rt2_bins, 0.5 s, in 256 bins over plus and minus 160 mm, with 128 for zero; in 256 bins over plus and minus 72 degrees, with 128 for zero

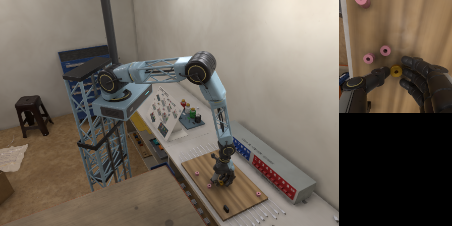R 686 -2 53, -1 1 -100, 66 75 0, 26, tips 0 -24 175, 30 21 177, 0 25 178, -30 21 177. Base. Camera 759 -1016 1156, -30 79 -53, 94 34 -2

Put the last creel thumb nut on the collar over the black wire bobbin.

0 112 163 205 128 127 142 237 128 128 128 128 127 128 128 127 127 128 128 128 128 128 128
